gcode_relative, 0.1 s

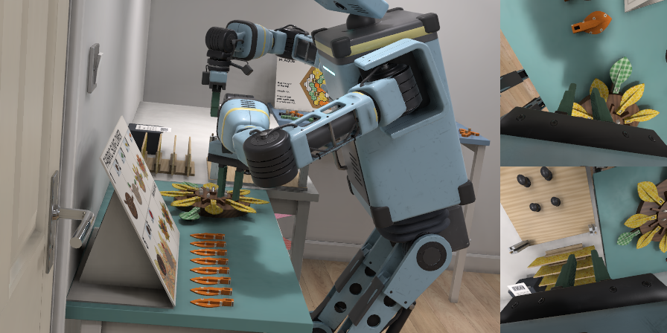R 404 -355 202, 0 0 -100, 1 100 0, 28. L 370 90 81, 1 -1 -100, 88 -48 1, 29. Base. Camera 513 1969 587, -10 -97 -22, -99 7 11

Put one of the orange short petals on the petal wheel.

T2 G91 G1 X3.5 Y7.1 Z-0.4 A0.0 B-0.1 C10.0 S28.5
